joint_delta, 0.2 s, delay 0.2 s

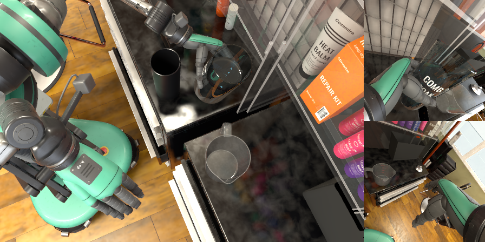R joints 132 13 -83 94 -91 97 -100, 426 72 385, 0 0 -100, 100 0 0, 96, tips 15 -12 123, 21 106 124, 4 106 125, -13 107 122, -28 104 102. L joints -46 50 58 133 51 -45 100, 439 448 187, 74 -47 -49, -48 -87 12, 96, tips 13 13 122, 20 -104 125, 3 -95 125, -13 -95 122, -27 -95 107. Torso joints 257. Camera 577 78 1030, -17 24 -96, 81 59 1

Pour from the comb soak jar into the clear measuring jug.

R500503501504500500502500 L511610505510617393527486t507457502i500525504m501514499r501508501l500500500
